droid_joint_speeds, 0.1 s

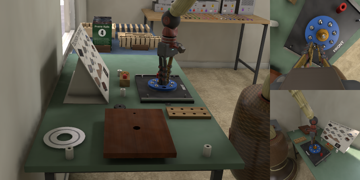R joints 19 10 34 100 0 34 14, 510 -160 72, 1 -1 -100, -54 -84 0, 16. Torso joints 181. Base. Camera 302 1187 577, 23 -89 -38, -96 -27 4

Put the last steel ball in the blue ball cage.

[0.01, 0.05, 0.04, -0.01, 0.00, -0.08, -0.01, 0.93, 0.000, 0.000, 0.000, 0.00]
